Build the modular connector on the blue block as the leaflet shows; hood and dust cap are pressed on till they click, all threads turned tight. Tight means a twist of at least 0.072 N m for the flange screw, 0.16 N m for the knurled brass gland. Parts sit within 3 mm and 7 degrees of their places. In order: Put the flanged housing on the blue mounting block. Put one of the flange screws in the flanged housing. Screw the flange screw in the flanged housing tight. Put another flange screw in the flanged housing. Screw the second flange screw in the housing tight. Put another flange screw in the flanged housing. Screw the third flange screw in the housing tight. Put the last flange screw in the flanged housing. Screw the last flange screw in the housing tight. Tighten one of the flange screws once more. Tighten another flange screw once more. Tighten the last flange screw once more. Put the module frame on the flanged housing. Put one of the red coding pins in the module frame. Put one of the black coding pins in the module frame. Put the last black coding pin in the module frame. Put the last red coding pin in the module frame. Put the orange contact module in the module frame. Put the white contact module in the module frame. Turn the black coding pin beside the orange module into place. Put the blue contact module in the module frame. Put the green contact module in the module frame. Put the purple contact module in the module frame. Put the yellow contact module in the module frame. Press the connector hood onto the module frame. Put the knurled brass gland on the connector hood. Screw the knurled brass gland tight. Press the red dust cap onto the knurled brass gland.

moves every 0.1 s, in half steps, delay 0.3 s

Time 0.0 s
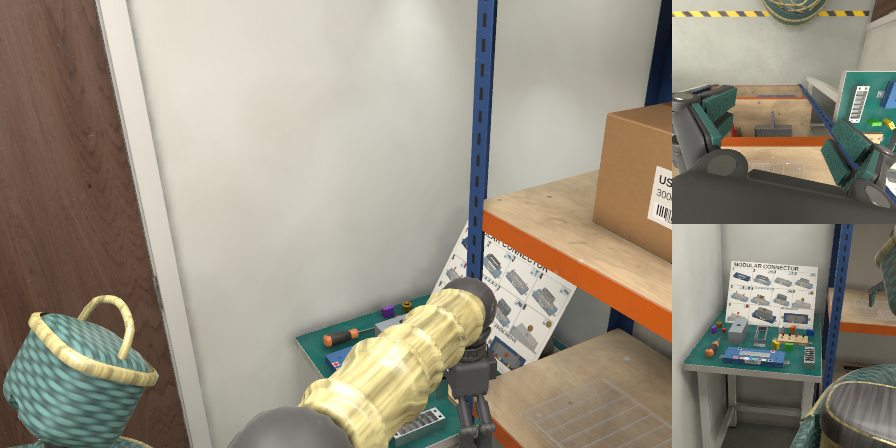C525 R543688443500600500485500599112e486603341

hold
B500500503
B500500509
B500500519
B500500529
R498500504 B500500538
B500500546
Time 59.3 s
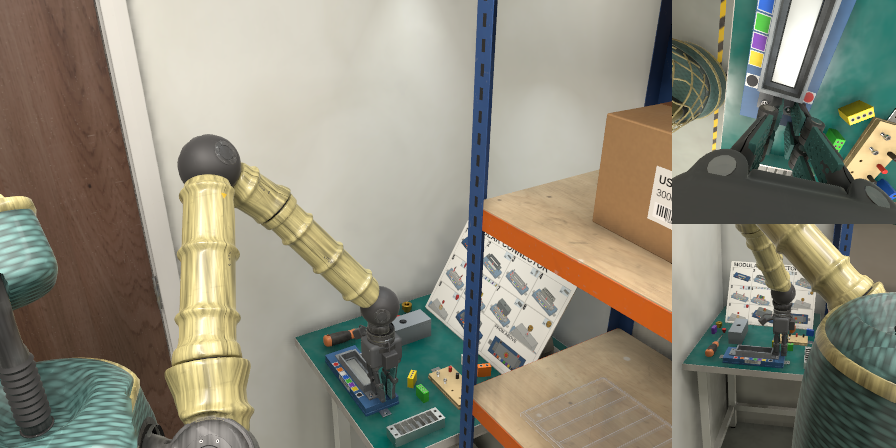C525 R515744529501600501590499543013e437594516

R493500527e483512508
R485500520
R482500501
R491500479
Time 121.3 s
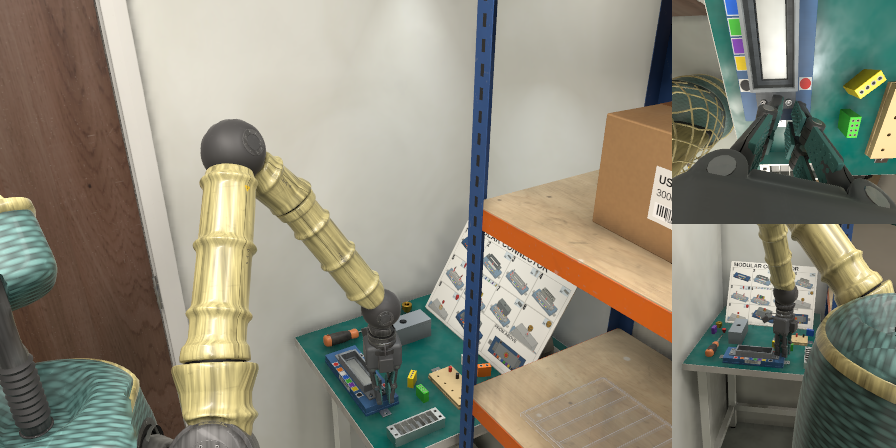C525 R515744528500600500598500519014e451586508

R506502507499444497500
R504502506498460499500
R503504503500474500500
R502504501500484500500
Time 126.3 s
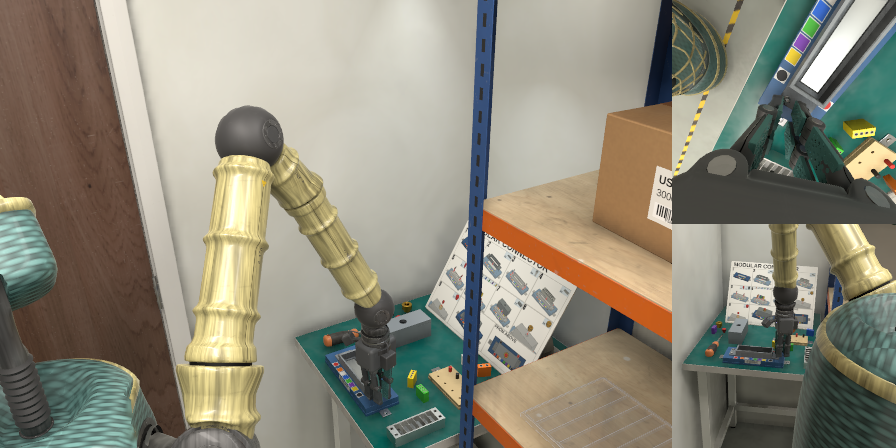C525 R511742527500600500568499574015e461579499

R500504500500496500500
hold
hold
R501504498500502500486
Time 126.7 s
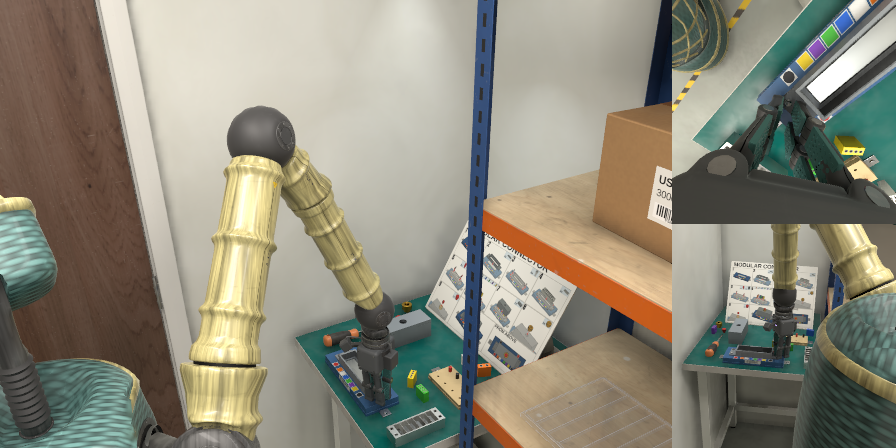C525 R511744527500600501557499582014e465579498

hold
hold
R500504500
hold
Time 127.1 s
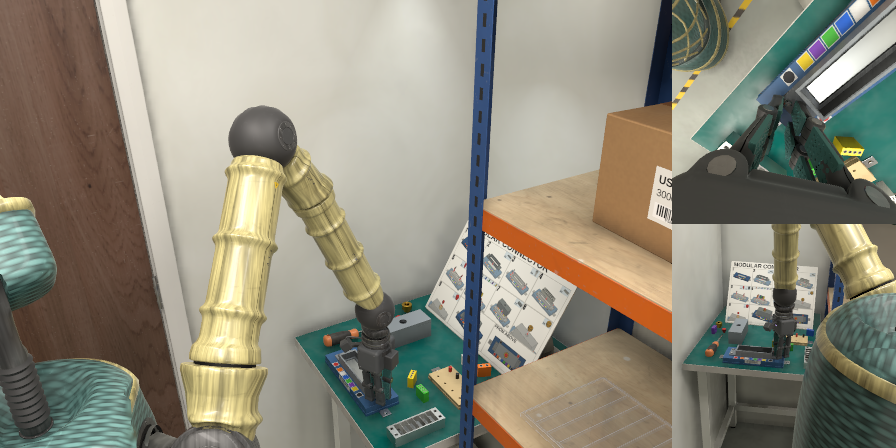C525 R511744527500600501557500582008e465579498

hold
R499504497501516498500
R495504496501534498500
R495502496498540499500
R495502496498540499500
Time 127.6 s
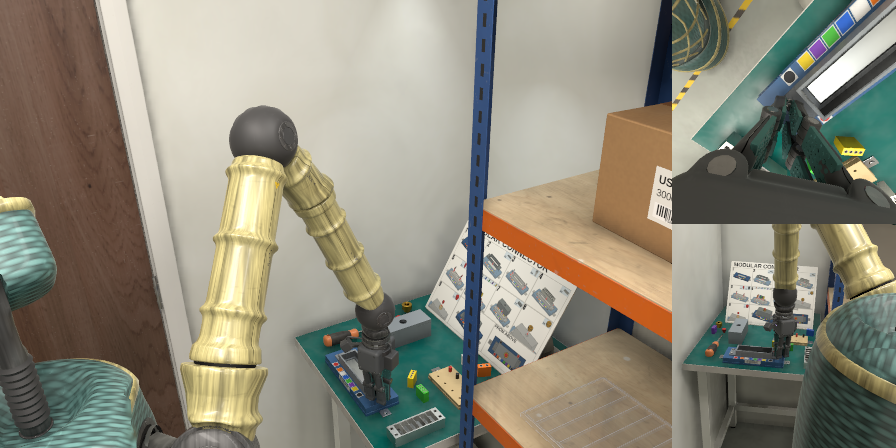C525 R511744527500600501558499582007e465578498

R493502495500540500500
R495502496500538500500
R497502497500524500500
R498502499
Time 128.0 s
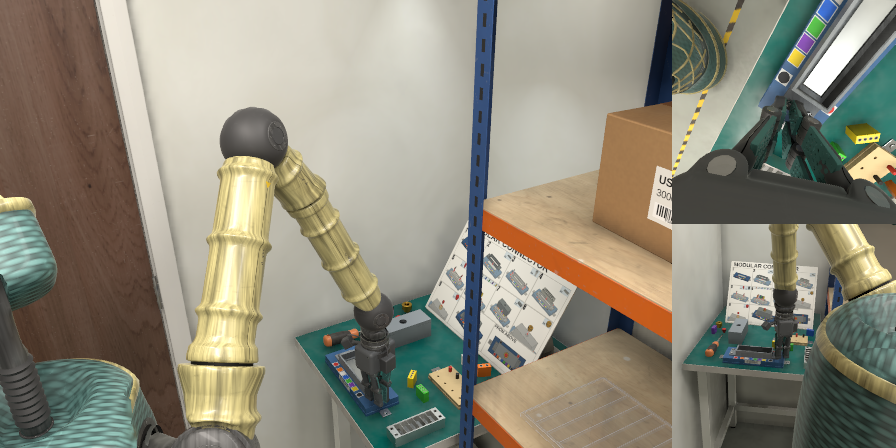C525 R510744526500600501578499562007e459580501

R500500500500496500500
hold
hold
hold
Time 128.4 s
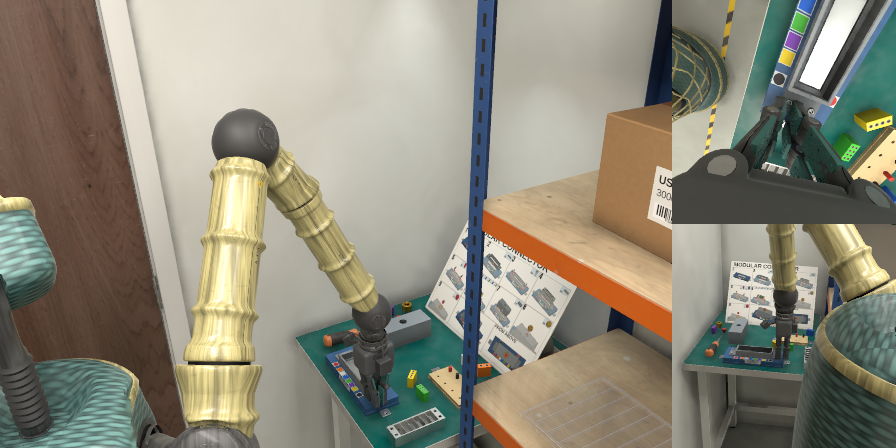C525 R510744526500600501586499552007e457580501

hold
R500512500
R498522499498508499500
R493524497497542501500
R486524496497580501500
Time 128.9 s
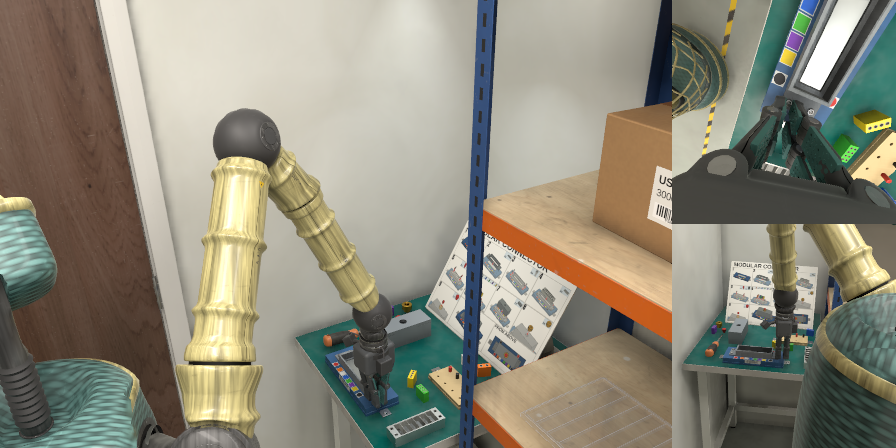C525 R510744526500600501585499553007e458580501

R482524497496604500500
R480524500496606500500
R486524503496570500500
R495524502497526501500
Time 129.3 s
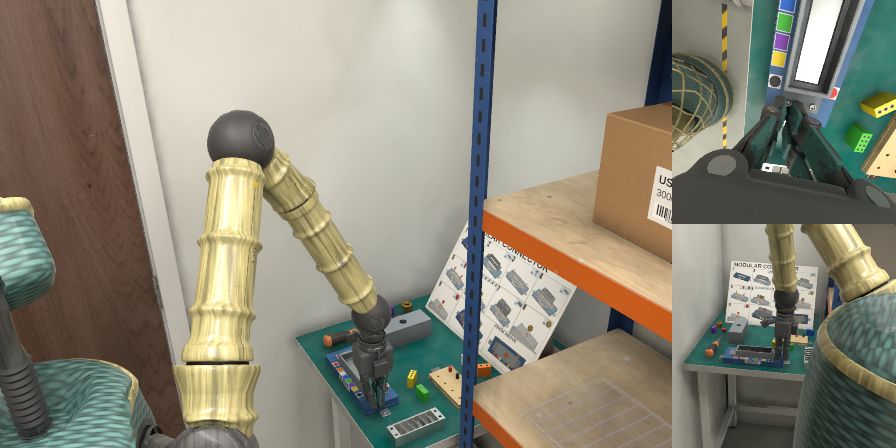C525 R508744525499600502599500516008e447584506

hold
R500524500
R500522500495502502510
R500512500495502502507
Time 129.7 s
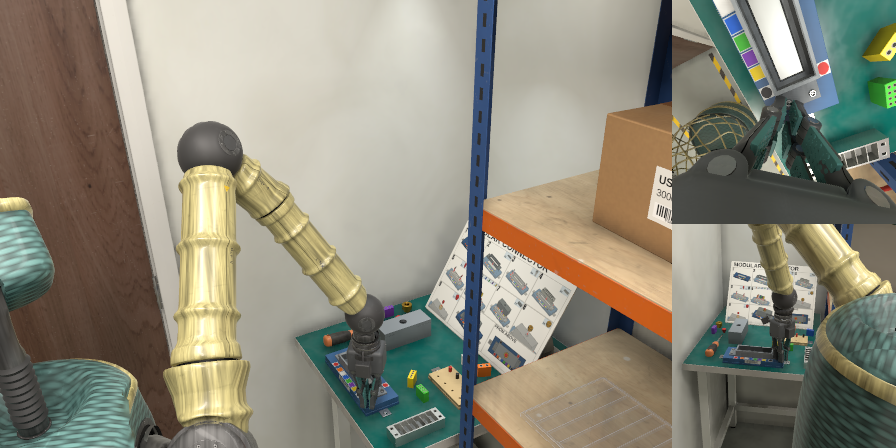C525 R506744525500600503597500476007e440587509

R500500500496496500500
R503498499496476500500
R507500499498454499500
R511500500498438499500
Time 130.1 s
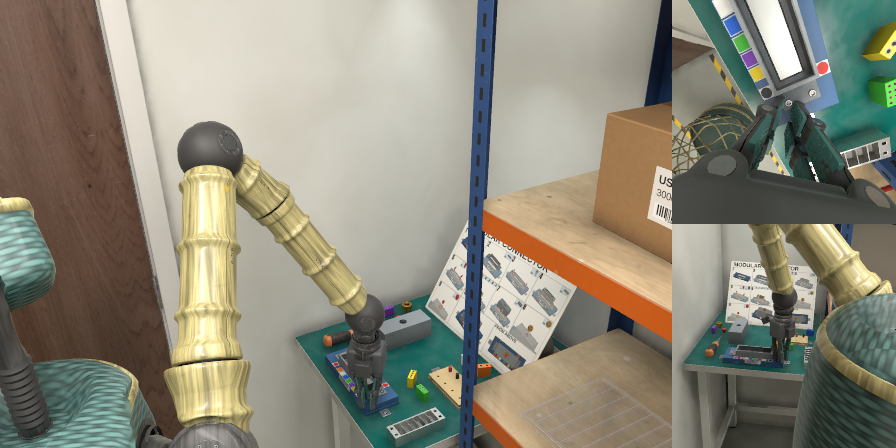C525 R506744525500600502597500475014e439587509

R513500501498432499500
R512502503500430500500
R512502503500430500500
R512502503500430500500
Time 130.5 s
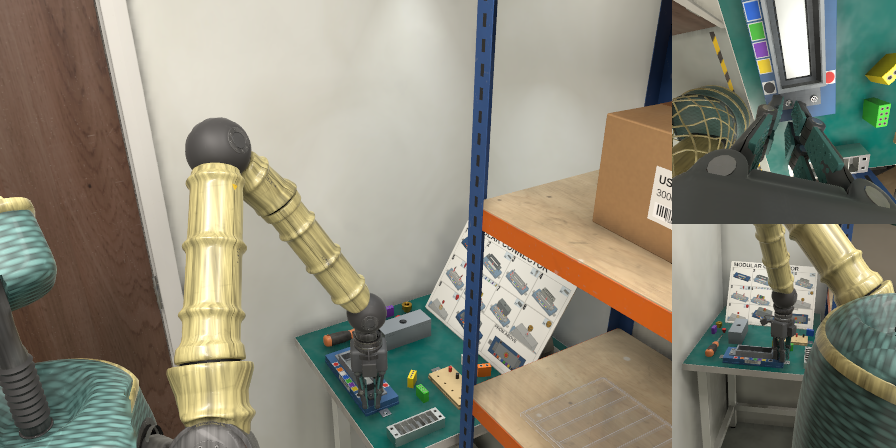C525 R508744525500600500599500512015e447583506

R508504506500432500500
R508504506500444500500
R507504505500458500500
R503504503500472500500
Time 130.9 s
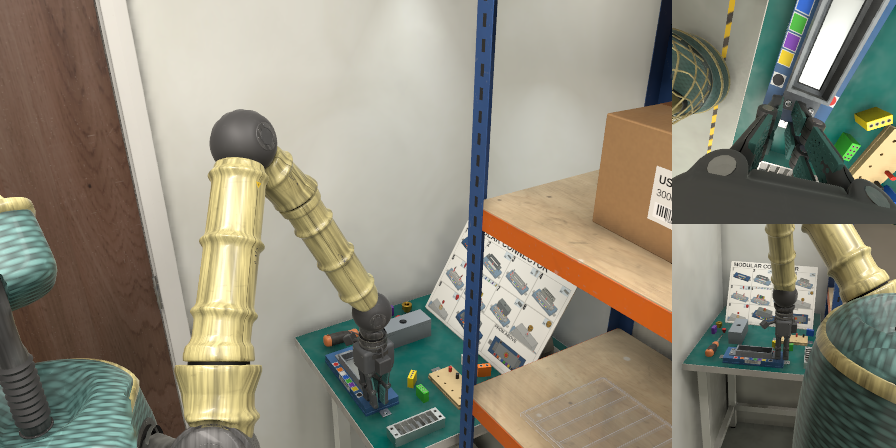C525 R510744526500600501579500561015e460580500

R501504503498484499500
R499504502498492499500
hold
hold
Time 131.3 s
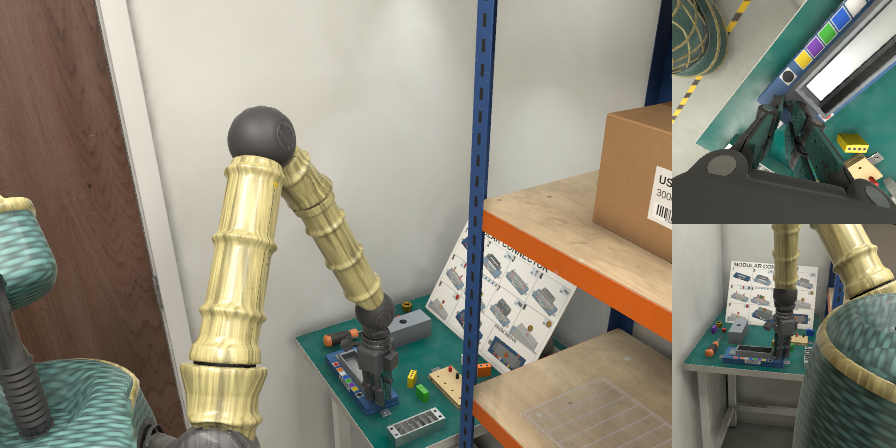C525 R511744527500600501558500581014e465579498

R498504499500502500493
R498504499500502500493
R498504499500502500493
hold
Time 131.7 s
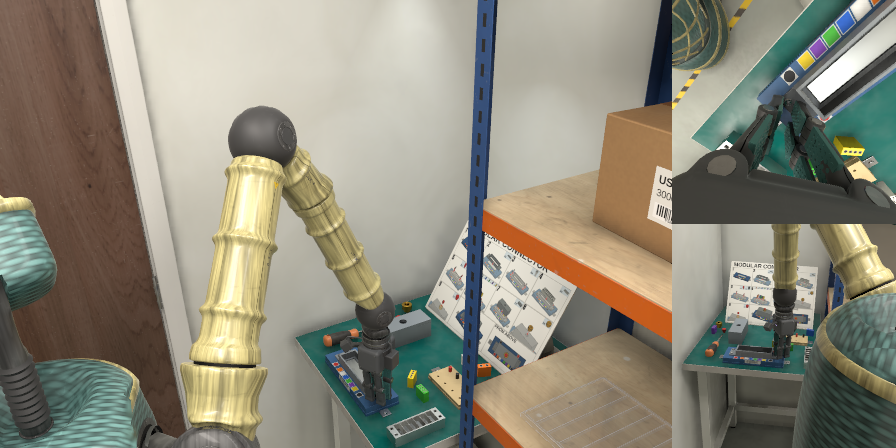C525 R511744527500600501556500583014e465579498

hold
hold
hold
hold
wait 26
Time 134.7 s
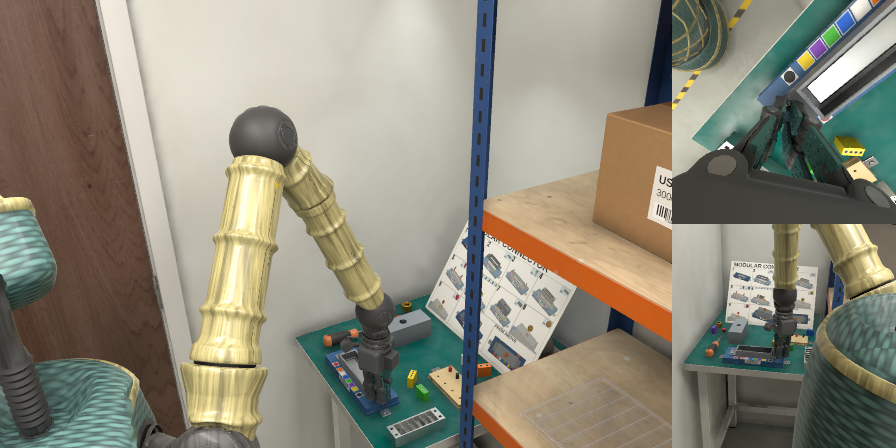C525 R511744527500600501557500582008e465579498

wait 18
R496502498500518500500
R495502496500534500500
R495502496500540500500
R495502496500540500500
R493502495500540500500
R494502498498538499500
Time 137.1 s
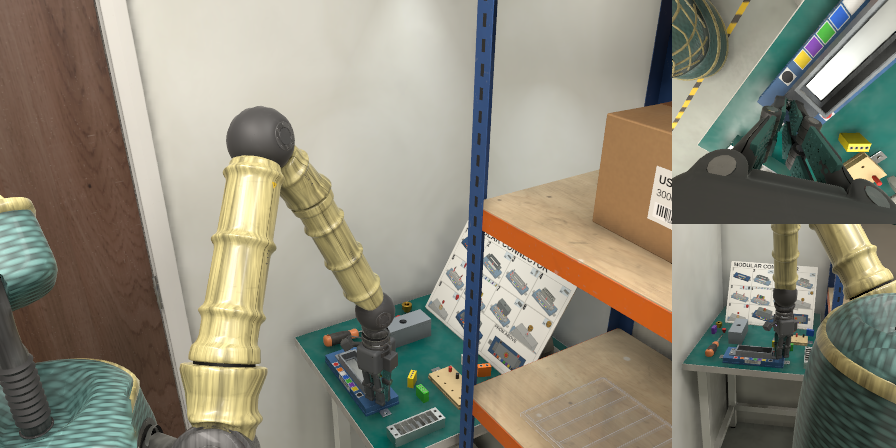C525 R511744527499600501569500573008e462579500

R496502498498526499500
R500500500500496500500
hold
hold
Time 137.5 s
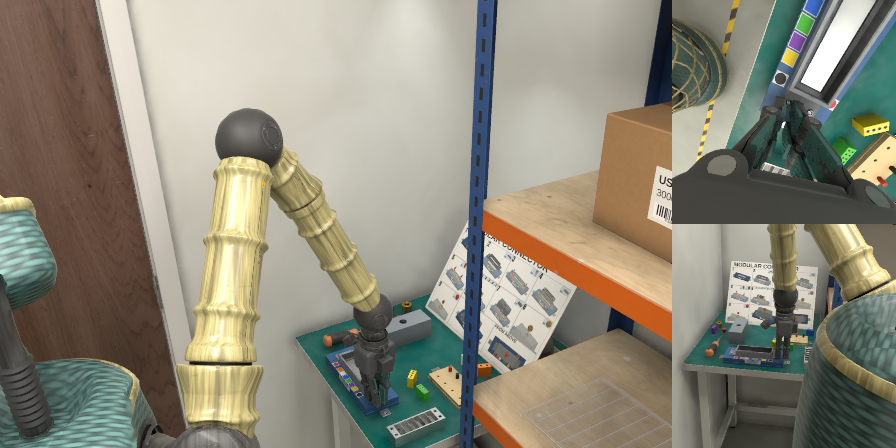C525 R510744526500600500585500552008e456581502

hold
hold
R500512500
R498522499500508500500
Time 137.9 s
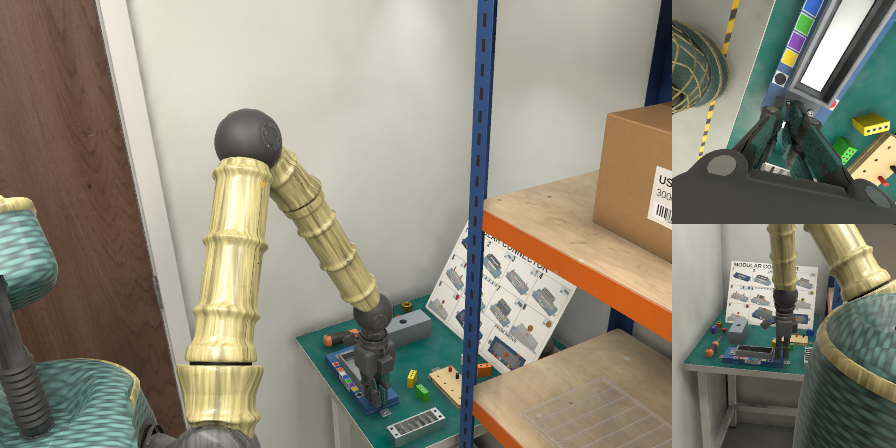C525 R510744526499600501583500556008e458580501

R493524497500546500500
R485524494497586501500
R480524496497608501500
R480524500497610501500
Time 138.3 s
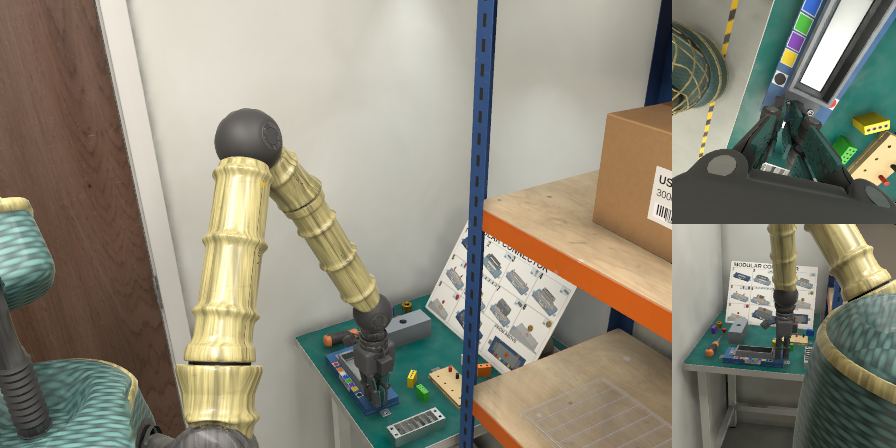C525 R510744526500600502586499550008e457581502

R487524501497570501500
R496524500496526500500
R498524499
hold
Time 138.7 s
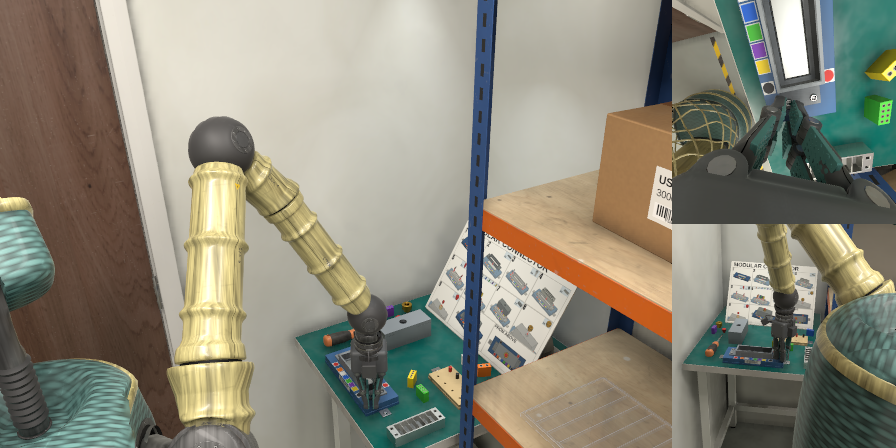C525 R506744525500600503598500480008e441587509

R498522499496500500506
R498510499
R498498499
R500496500
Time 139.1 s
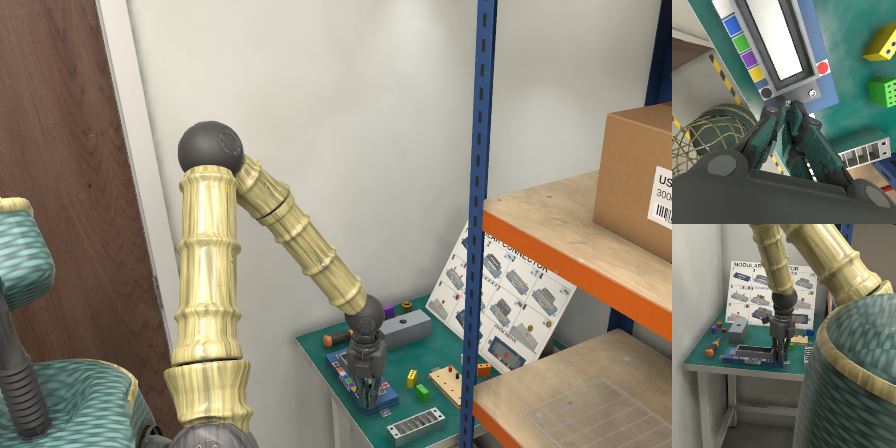C525 R506744525501600503597500475008e439587509

hold
hold
hold
hold
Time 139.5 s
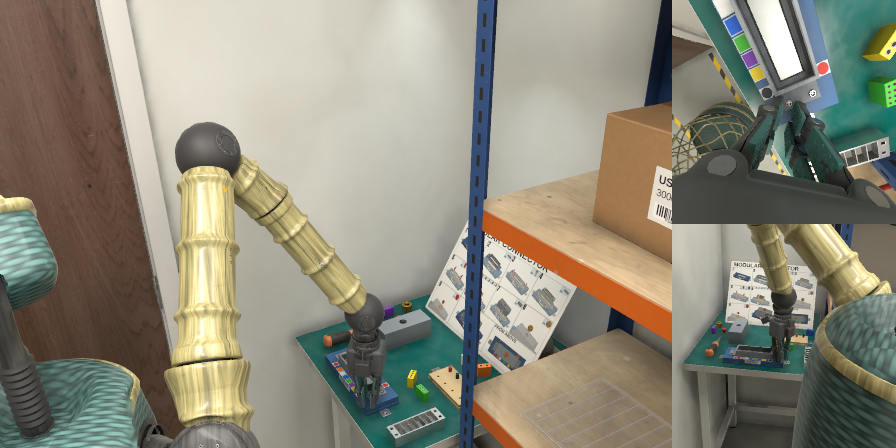C525 R506744525500600501597500475014e437588510

hold
R503500499500476500500
R507500499500452500500
R512502498500438500500
